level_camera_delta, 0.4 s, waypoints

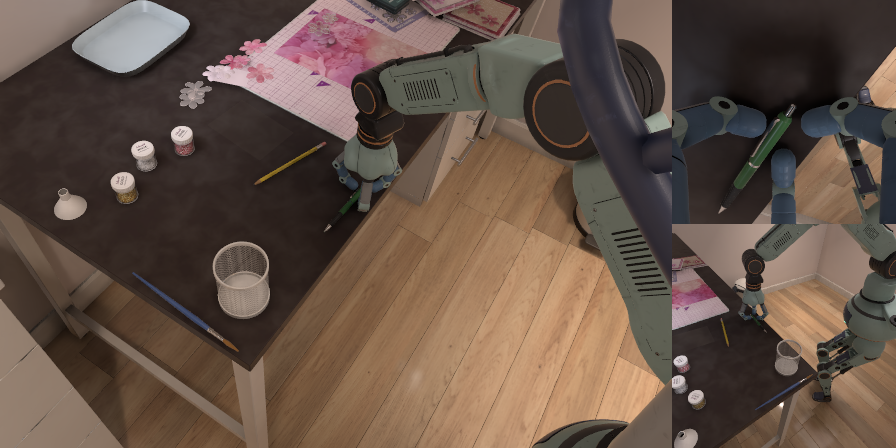R 117 824 668, 0 100 0, 82 0 -57, 28, tips 0 -22 132, 19 11 132, -19 11 132. Camera 1685, 6 81 59, 100 -8 0

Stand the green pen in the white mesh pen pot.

R500503500501501500501t500501501i500500499m500500499
